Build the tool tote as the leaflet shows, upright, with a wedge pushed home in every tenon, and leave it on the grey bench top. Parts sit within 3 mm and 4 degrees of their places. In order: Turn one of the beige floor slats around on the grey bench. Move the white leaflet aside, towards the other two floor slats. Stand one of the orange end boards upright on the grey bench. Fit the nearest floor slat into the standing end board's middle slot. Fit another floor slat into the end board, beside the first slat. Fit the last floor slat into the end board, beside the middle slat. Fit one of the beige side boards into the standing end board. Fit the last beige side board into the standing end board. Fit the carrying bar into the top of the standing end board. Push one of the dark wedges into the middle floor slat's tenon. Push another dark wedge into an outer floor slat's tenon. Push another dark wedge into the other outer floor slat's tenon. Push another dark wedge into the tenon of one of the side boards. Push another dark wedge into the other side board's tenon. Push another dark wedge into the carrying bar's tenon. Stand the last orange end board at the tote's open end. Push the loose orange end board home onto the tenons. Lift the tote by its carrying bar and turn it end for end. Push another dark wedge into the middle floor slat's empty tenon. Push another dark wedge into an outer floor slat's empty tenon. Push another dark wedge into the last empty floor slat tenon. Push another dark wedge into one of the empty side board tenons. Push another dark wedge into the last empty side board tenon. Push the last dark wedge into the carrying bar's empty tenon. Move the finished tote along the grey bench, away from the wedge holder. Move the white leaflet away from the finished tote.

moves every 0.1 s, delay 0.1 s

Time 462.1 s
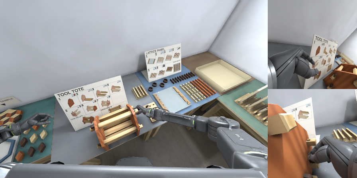C550 R499661330421557478472499596000t512534605i514542605m505537559r492534552l482534547e592597281 L383629304594532506510491401008t512475605i513447605m505464562r492467556l482467550e375561239

R499500498499500498500
R499500498499500498500t501505498i501496498
R499500498500500498500
R499501498500500498500
R499503498t502508497i501492497
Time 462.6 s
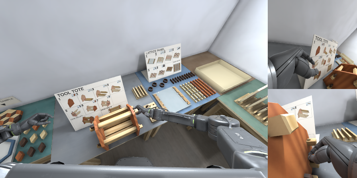C550 R499661329423560478472501596000t512535604i515543605m505537558r492534551l482534546e592596282 L383629304594532506510491401008t512475605i513447605m505464562r492467556l482467550e375561239

R499506498t502515494i502484494m500500499r500501499
R499508498t503521491i503479490m500500498r500501498l500501499
R499508498m500500497l501501498
Ri504479489r500500498
Rm500500498r500501498l500501498
